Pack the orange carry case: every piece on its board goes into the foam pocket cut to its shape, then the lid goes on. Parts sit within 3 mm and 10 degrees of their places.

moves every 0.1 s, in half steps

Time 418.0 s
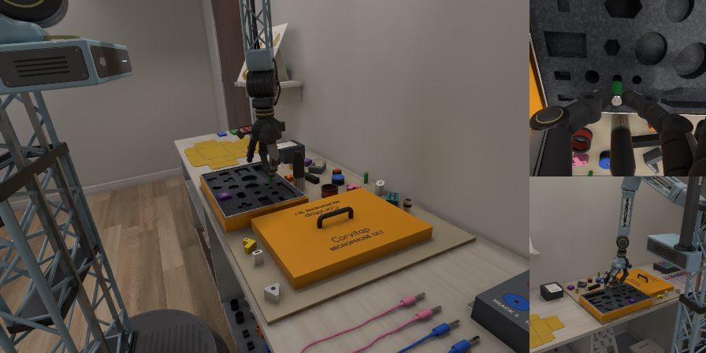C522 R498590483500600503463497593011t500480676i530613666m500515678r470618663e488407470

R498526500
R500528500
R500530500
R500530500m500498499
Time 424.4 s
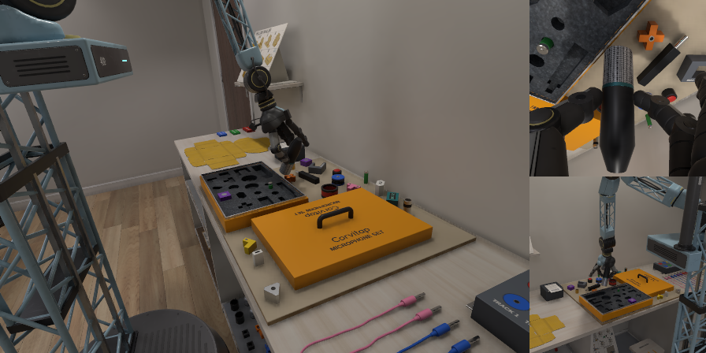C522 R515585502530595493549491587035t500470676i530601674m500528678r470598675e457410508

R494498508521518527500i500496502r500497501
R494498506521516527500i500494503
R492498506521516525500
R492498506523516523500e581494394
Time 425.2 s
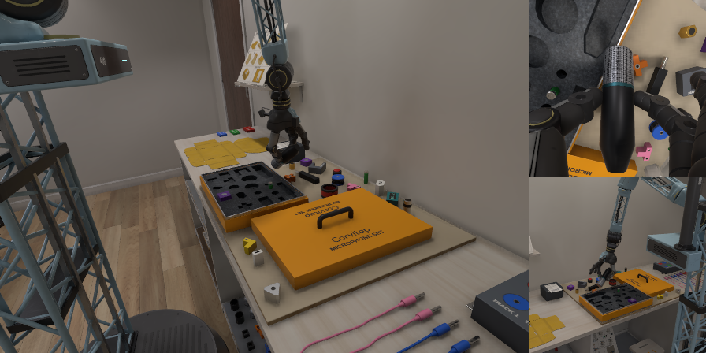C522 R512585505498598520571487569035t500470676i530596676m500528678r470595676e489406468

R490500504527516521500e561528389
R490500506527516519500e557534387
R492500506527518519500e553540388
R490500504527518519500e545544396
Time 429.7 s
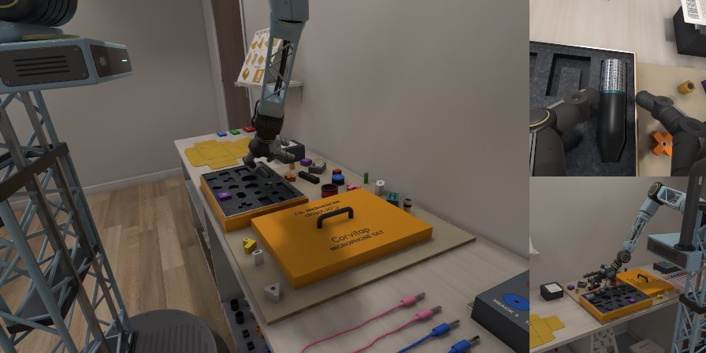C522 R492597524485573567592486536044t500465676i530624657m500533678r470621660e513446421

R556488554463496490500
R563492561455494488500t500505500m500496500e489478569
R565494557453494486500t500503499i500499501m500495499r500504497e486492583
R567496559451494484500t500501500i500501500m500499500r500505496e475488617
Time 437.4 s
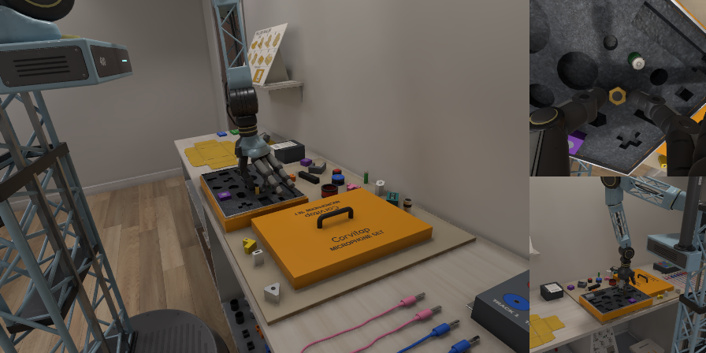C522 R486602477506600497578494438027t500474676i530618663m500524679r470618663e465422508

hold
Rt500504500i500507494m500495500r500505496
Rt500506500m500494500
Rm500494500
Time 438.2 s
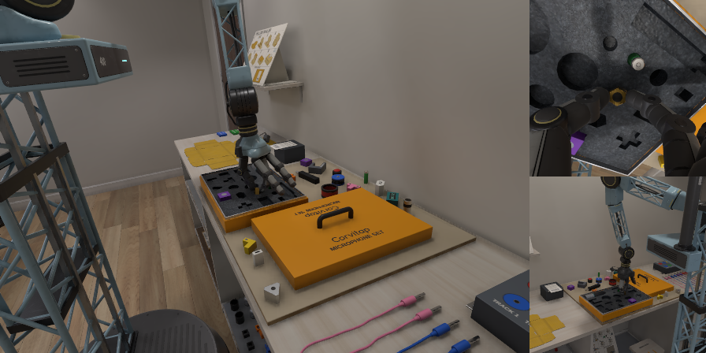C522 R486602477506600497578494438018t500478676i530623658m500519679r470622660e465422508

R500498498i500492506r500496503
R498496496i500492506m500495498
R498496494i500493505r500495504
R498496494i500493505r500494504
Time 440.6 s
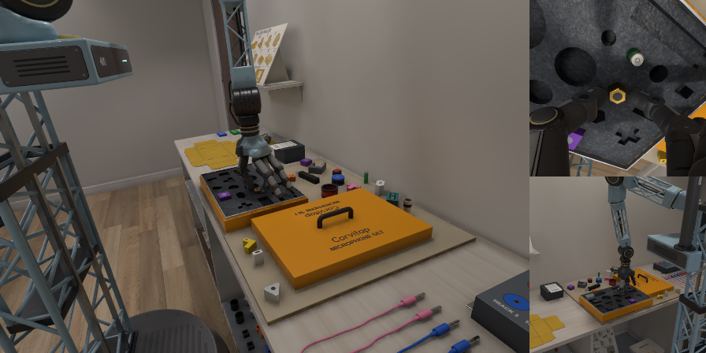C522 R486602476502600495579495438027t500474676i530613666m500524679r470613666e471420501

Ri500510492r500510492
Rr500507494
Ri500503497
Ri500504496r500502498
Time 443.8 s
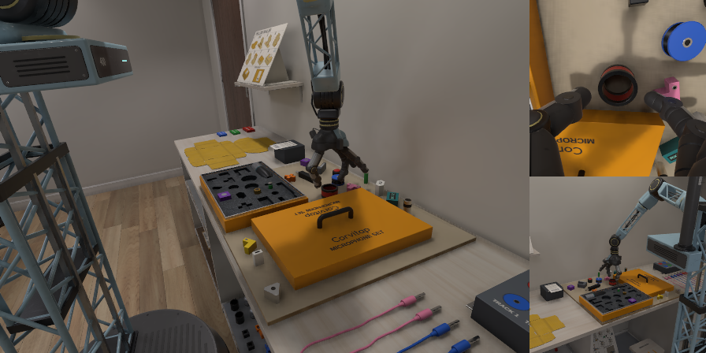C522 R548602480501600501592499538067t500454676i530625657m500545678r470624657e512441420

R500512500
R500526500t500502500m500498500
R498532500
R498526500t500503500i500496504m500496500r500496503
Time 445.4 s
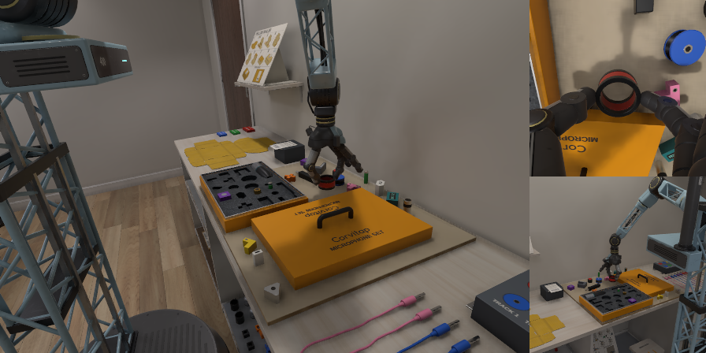C522 R544598482501600501590498543054t500461676i530618663m500538678r470615665e512438420

R425444531500454500500
R402456538500434500500
R388472543498420502500i500499501r500499501e487460533
R380484547498416502500
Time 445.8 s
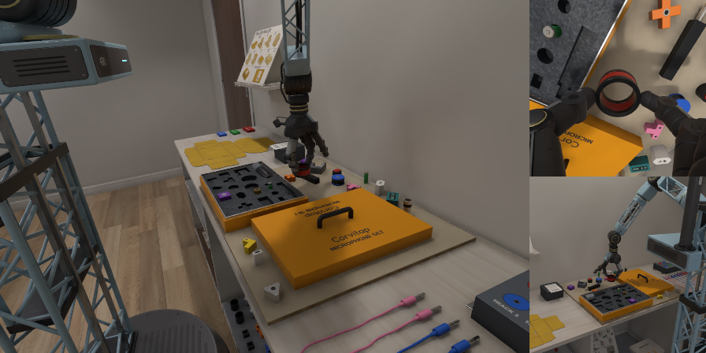C522 R523590490501600501558498582054t500461676i530618663m500538678r470614666e509426425

R378492550500414502500
R376496548500414502500r500501499
R378500548500414500500
R378500550500418500500
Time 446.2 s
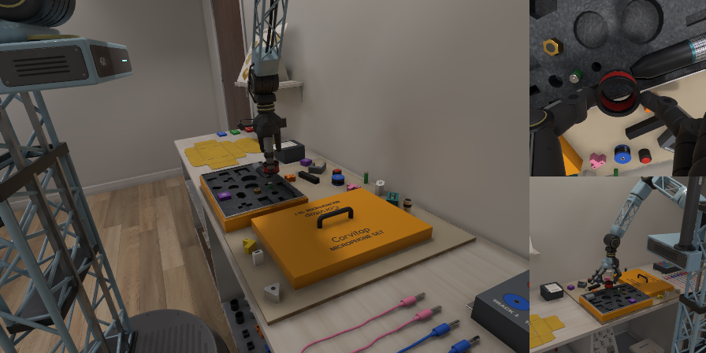C522 R496589501501600502496498600054t500461676i530618663m500538678r470614665e506423437

R386500547498430502500r500499500
R402504538498446502500
R435514525500468500500
R467522514
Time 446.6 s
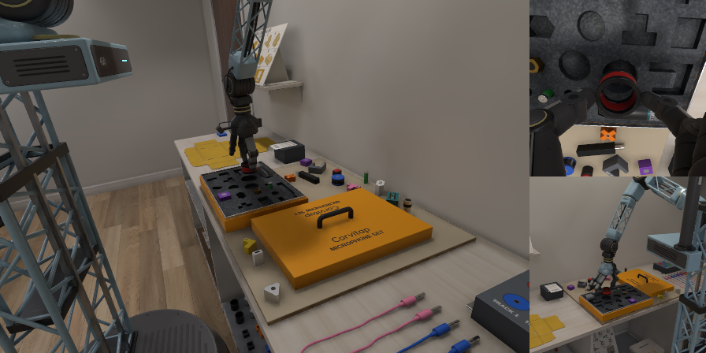C522 R478591509501600501462499593054t500461676i530617663m500538678r470613666e503424451

R488516505
hold
R500500498500500502500
hold
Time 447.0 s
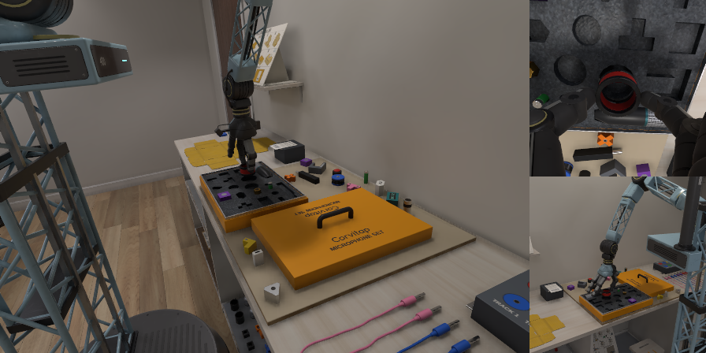C522 R477593509500600501463499593054t500461676i530617663m500538678r470613666e503426453

hold
R502508498
R502518498
R500528498500500502500
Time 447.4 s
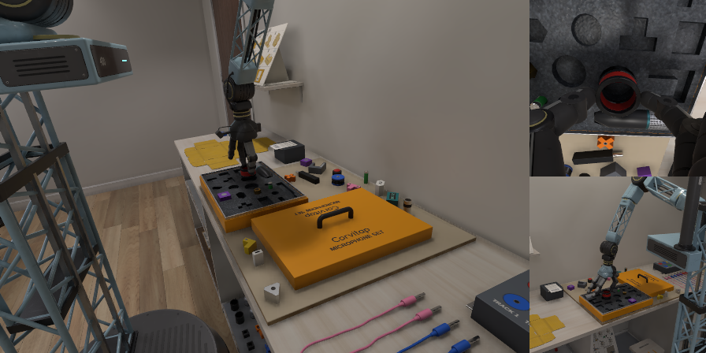C522 R477596509499600501463499593054t500461676i530617663m500538678r470613666e504427453

R500530498t500502500m500497500
R500528498t500501500m500499500
R500522500t500499500m500501500
R498516500
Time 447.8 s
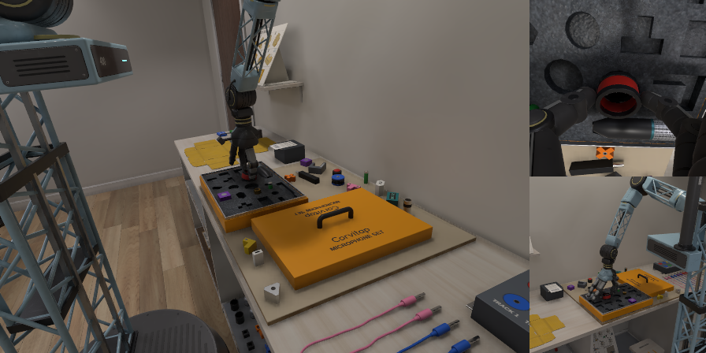C522 R477601508499600501463499593055t500460676i530617663m500539678r470613666e505433454

R498508500t500498500m500501500
Rm500501500
Rt500497500m500503500
Rm500502500
Rt500497500i500502499r500503498
Ri500504496r500507495
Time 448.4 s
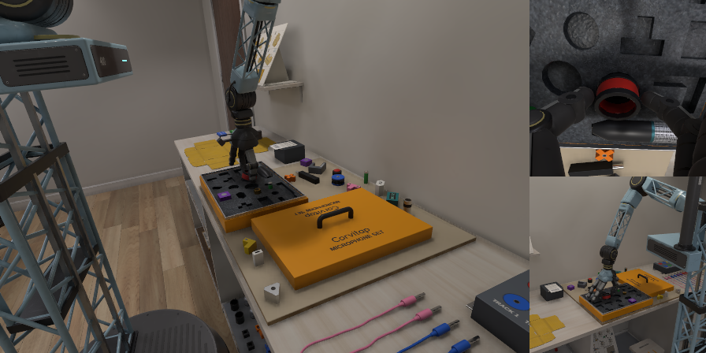C522 R477602508499600501463498593060t500457676i530618663m500541678r470613665e505434454

Rt500499500i500505495r500509494
Rr500508494
Ri500507494r500505496
Rr500502498
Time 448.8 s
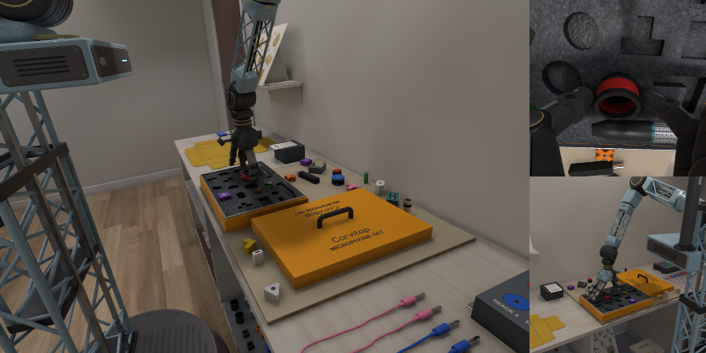C522 R477602508499600501463498593061t500456676i530617663m500541678r470623659e505434454

Rr500501499
Ri500504496e491490518
Rr500503497e480478539
R500500500i500503497e476474545
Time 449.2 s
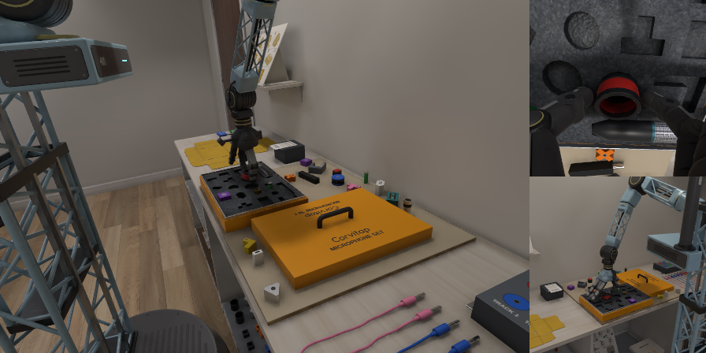C522 R477602508499600501463498593061t500456676i530622660m500541678r470623659e503431458

Ri500503497e476476543
Re474476545
Re472474545
Re470478547
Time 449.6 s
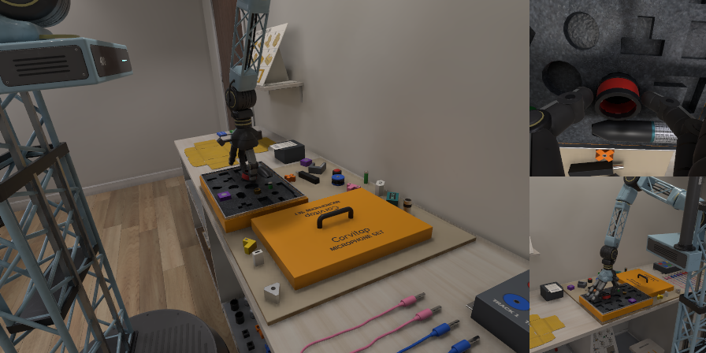C522 R477602508499600501463498593061t500456676i530621661m500541678r470622659e497426468

Ri500503497e468480547
Re468482545
R500500498e468484543
Ri500503497e468484543
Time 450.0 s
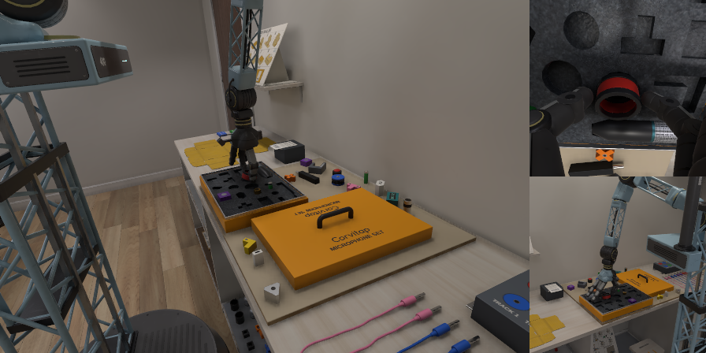C522 R477602509499600501463498593061t500456676i530620662m500541678r470622659e491422477

Re466488546
Ri500503497e464488546
R500498500i500506494e464488544
R504504502t500498500m500502500e452492556
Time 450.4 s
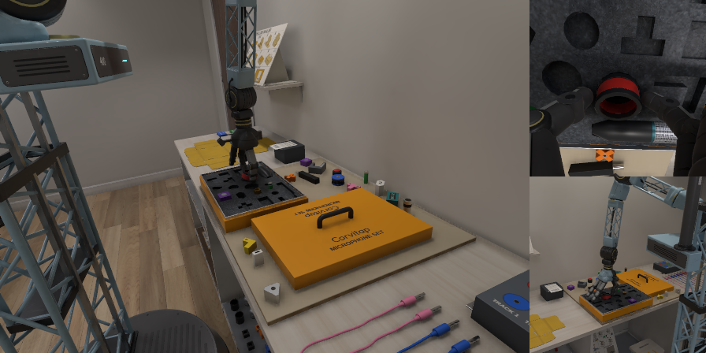C522 R477602508498600501462498593061t500456676i530618663m500541678r470622659e483419487

R504510506502500500500e433498579
R502508506500500502500e418502590
R502502502498500506500e406504594
R502496500494500508500i500506495e415506576
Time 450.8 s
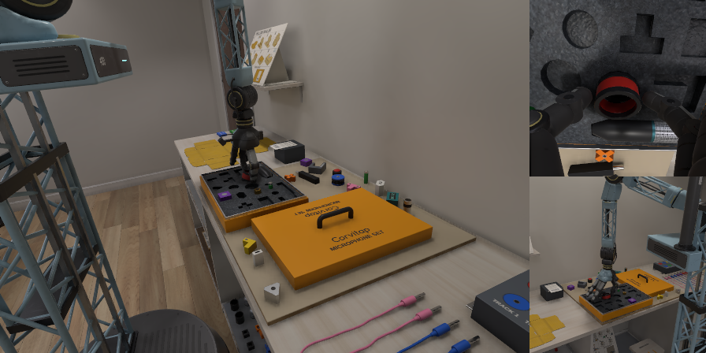C522 R477602509497600501463498593064t500455676i530619662m500542678r470622659e466418505

R504496498494500508500i500503497
R504496496496500506500i500504497
R502498500498498506500i500503497
R502498502498498506500e487508513
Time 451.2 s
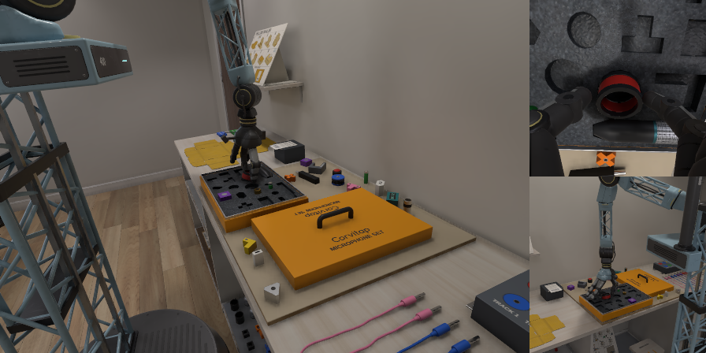C522 R478602509492600498463499593065t500454676i530622659m500542678r470622659e457420513

R504498502495500512500e473516525
R508498502491500520500
R510498506489500525500
R512498503489500525500
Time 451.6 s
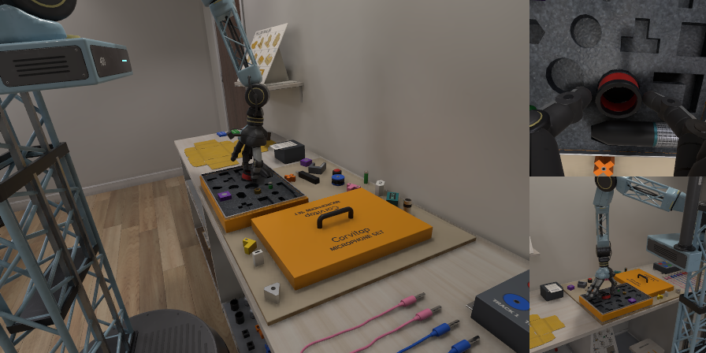C522 R479601509480598494463499593065t500454676i530625657m500543678r470622659e452426518

R508496500493500518500
R504498500496500510500
hold
Rr500502498
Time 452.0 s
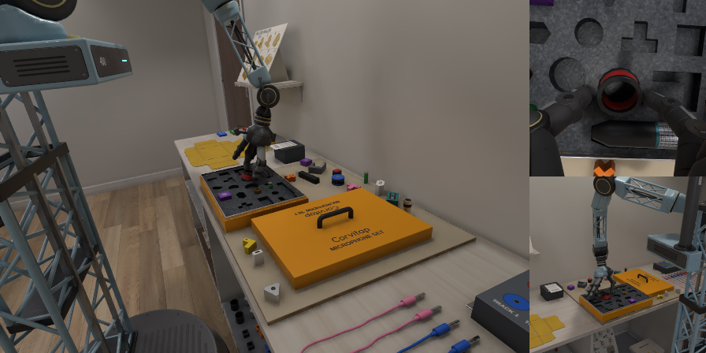C522 R480601509469595489463499593065t500454676i530625657m500543678r470622659e452430519

Rt500504500m500496500
Rt500507500m500493500
Rt500510500m500490500r500503497
Rt500512500m500501500
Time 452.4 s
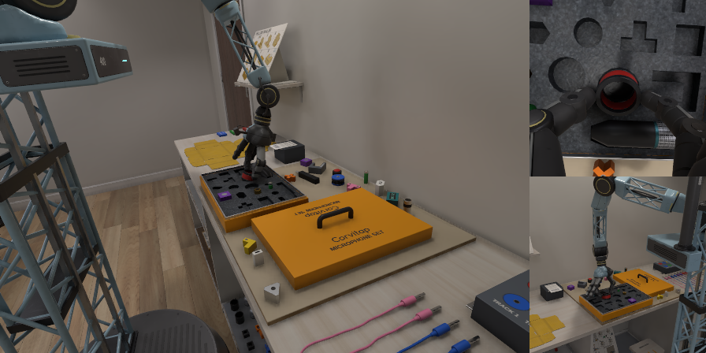C522 R480601510469595489463499593054t500461676i530625657m500538678r470621660e452430519

Rt500501500i500498501m500497500r500503498
Rt500498499i500494505m500496499r500500499
R496498500502500494500i500494505r500499501e490490502
R494494498505500486500t500501500m500492499r500495504e488472499
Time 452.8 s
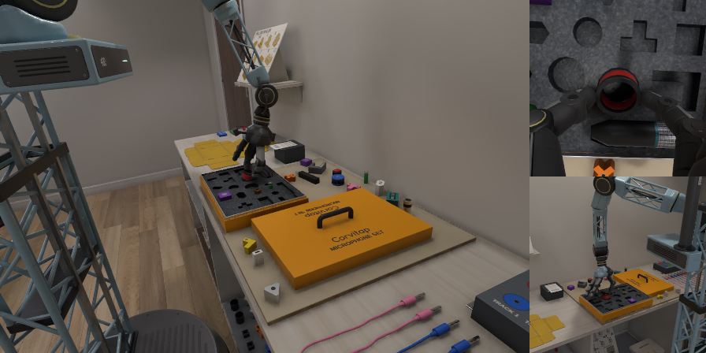C522 R480600510472596490463499593055t500460676i530619661m500538678r470621660e452429519

R494492496507500480500t500503500i500495504m500494500r500493505
R496494496509500480500i500495504m500496500r500496503
R494498496509500480500r500496503
R494498496507500480500i500497502
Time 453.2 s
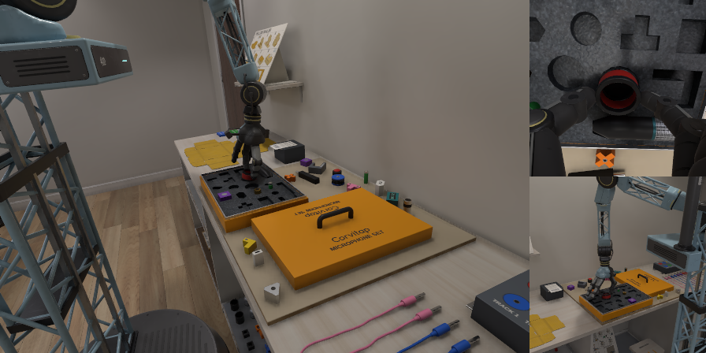C522 R479600509487599496463499593054t500461676i530614665m500538678r470615665e453421516

R492500496507500484500m500495499e531474469
R494502496505500488500i500499501
R494502496504500492500
R494504494504500494500
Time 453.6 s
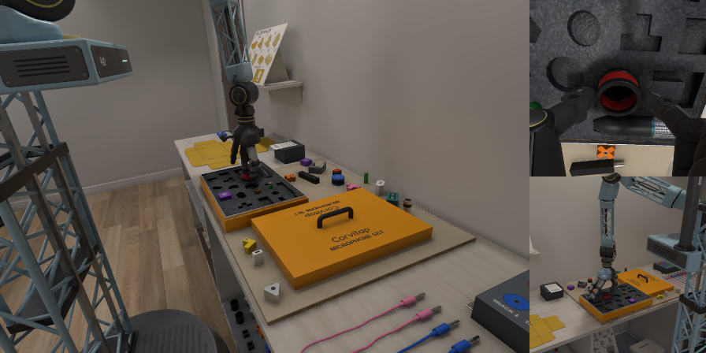C522 R478600509496600500463499593054t500461676i530614666m500538678r470613666e460417509

R494504494504500492500
R498500498
R500496500502500498500
hold
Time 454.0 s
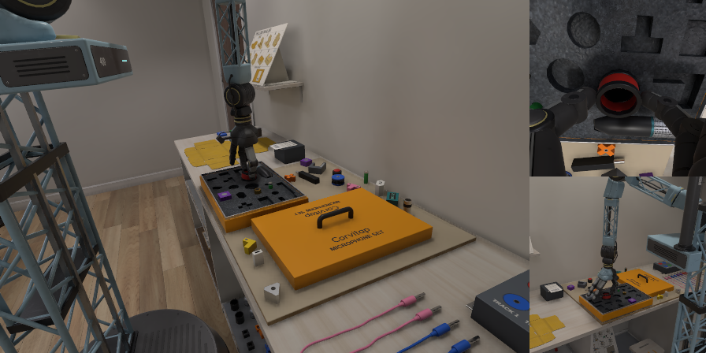C522 R477600508500600501463499593054t500461676i530613666m500538678r470613666e472415498

hold
hold
hold
hold
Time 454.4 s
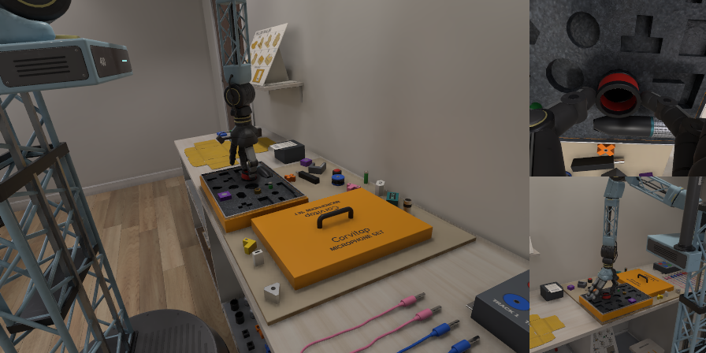C522 R477600509500600501463499593054t500461676i530613666m500538678r470613666e473415497

R500502500
hold
hold
hold
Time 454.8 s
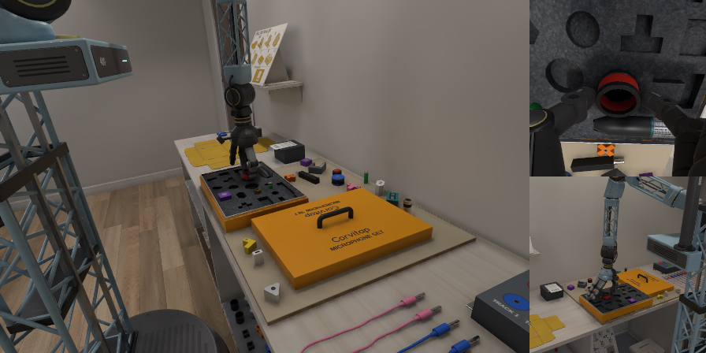C522 R477600509500600501463499593054t500461676i530613666m500538678r470613666e473416497

R498498498r500499500
R496498498t500503499i500499501m500494499r500499501
R496498498i500498501r500498501
R496498498
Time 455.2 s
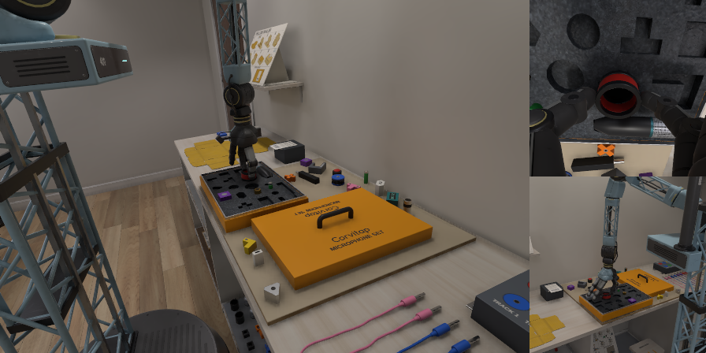C522 R477599508500600501463499593053t500461676i530612667m500538678r470612667e473415496

R496498498
R496498498
hold
hold
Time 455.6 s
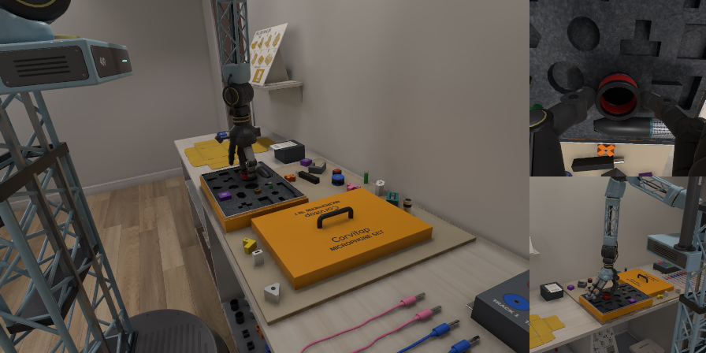C522 R476599508500600501463499593053t500461676i530611667m500538678r470611667e474415495

R500496500
R500494500
R502494500
R504498500
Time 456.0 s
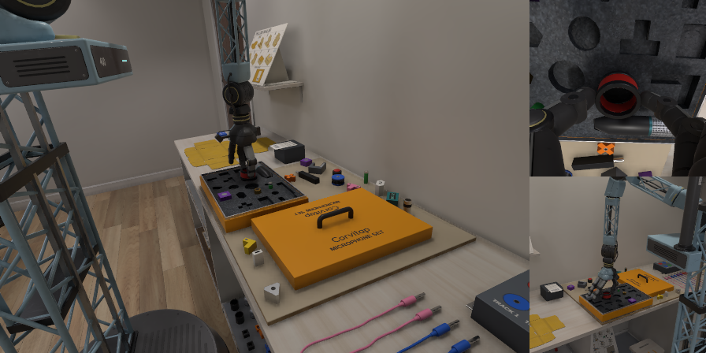C522 R477598508500600501463499593053t500461676i530611667m500538678r470611667e473414496

hold
hold
R500498500
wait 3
R502500502
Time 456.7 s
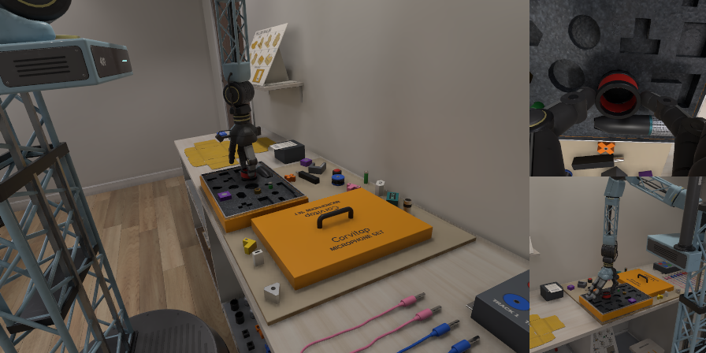C522 R477598508500600501463499593053t500461676i530611667m500538678r470611667e472414497

R504500502
R504502502
R502504500
R500506500
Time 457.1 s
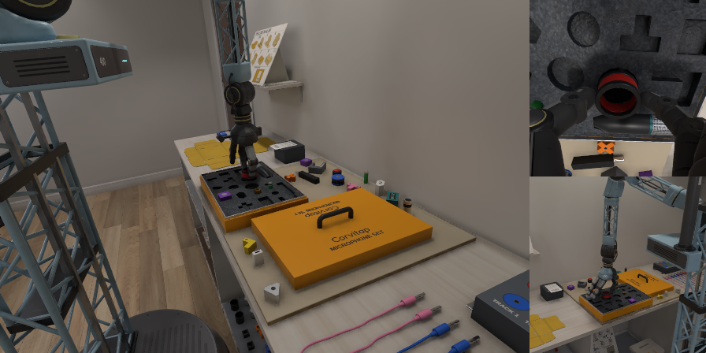C522 R477599509500600501463499593053t500461676i530611667m500538678r470611667e471414498

R500508500
R500508498
R498506498
R498506498
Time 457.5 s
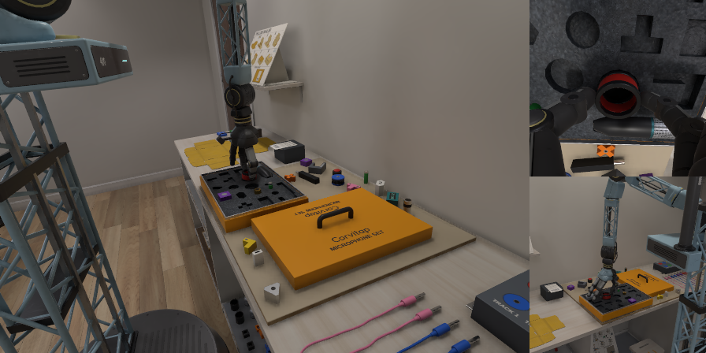C522 R477600509500600501463499593053t500461676i530611667m500538678r470611667e473416497

R498504500
R498502500
hold
hold
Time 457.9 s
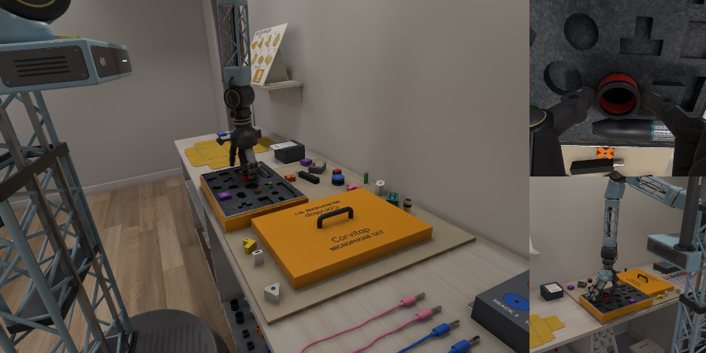C522 R477601509500600501463499593053t500461676i530611667m500538678r470611667e475417496

hold
R498502498
R496504496
hold
